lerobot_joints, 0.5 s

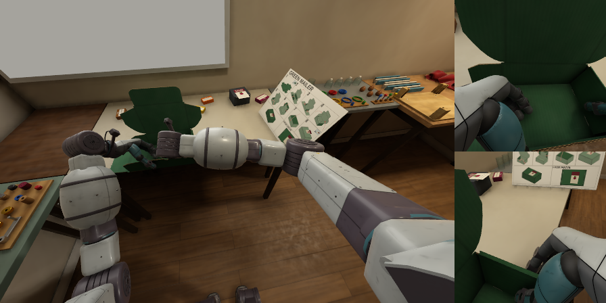R joints 76 17 -79 103 25 -112 168, 685 65 43, 49 28 -83, 14 -96 -24, 18, tips 28 33 153, 30 71 154, 6 71 153. L joints 35 15 10 107 42 -100 26, 655 248 53, -21 -60 -77, -95 -7 31, 77, tips 21 -8 154, 30 -107 155, 6 -104 154. Torso joints 502. Base. Head -10 50. Camera 177 -13 616, 63 -11 -77, -17 -98 0
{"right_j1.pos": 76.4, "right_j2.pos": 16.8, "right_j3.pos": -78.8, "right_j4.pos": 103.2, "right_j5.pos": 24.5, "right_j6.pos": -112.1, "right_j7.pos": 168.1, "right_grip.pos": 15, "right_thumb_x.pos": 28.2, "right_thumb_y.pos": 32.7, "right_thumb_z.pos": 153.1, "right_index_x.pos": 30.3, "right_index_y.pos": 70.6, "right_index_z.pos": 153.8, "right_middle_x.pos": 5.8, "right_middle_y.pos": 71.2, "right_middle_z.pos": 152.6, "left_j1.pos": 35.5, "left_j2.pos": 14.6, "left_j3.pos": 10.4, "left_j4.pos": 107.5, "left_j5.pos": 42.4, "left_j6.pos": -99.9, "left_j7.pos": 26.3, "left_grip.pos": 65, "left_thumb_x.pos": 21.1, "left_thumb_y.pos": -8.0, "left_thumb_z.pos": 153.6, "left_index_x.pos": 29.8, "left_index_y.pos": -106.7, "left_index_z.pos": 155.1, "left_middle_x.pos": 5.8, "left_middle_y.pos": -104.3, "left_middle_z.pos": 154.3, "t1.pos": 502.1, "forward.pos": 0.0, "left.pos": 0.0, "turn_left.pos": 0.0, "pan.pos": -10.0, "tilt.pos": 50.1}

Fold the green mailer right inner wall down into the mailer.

{"right_j1.pos": 76.0, "right_j2.pos": 17.2, "right_j3.pos": -79.0, "right_j4.pos": 103.5, "right_j5.pos": 24.0, "right_j6.pos": -111.3, "right_j7.pos": 168.4, "right_grip.pos": 2, "right_thumb_x.pos": 30.1, "right_thumb_y.pos": 60.1, "right_thumb_z.pos": 144.0, "right_index_x.pos": 29.0, "right_index_y.pos": 55.3, "right_index_z.pos": 147.0, "right_middle_x.pos": 6.6, "right_middle_y.pos": 66.7, "right_middle_z.pos": 150.8, "left_j1.pos": 40.4, "left_j2.pos": 23.0, "left_j3.pos": 3.8, "left_j4.pos": 107.7, "left_j5.pos": 52.5, "left_j6.pos": -99.5, "left_j7.pos": 23.3, "left_grip.pos": 67, "left_thumb_x.pos": 21.4, "left_thumb_y.pos": -7.5, "left_thumb_z.pos": 153.7, "left_index_x.pos": 29.8, "left_index_y.pos": -107.7, "left_index_z.pos": 154.1, "left_middle_x.pos": 5.8, "left_middle_y.pos": -108.3, "left_middle_z.pos": 154.3, "t1.pos": 503.3, "forward.pos": 0.0, "left.pos": 0.0, "turn_left.pos": 0.0, "pan.pos": -10.0, "tilt.pos": 50.1}
